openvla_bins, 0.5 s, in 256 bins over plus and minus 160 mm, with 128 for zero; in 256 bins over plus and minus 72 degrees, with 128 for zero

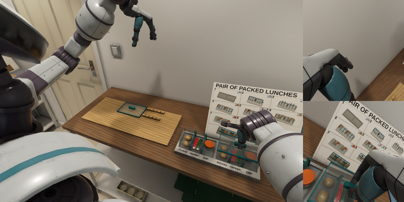R 401 189 753, 8 81 59, 53 -53 66, 0, tips 21 44 153, 24 73 155, 9 56 78. L -37 -314 864, 5 82 57, -66 45 -59, 119, tips 22 14 152, 30 -130 154, 6 -130 154. Base. Camera 716, -6 -82 -57

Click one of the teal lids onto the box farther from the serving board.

128 139 134 129 129 128 0 128 128 128 128 128 128 128 128 128 128 128 128 128 128 128 255 128 128 128 128 128 128 128 128 128 128 128 128
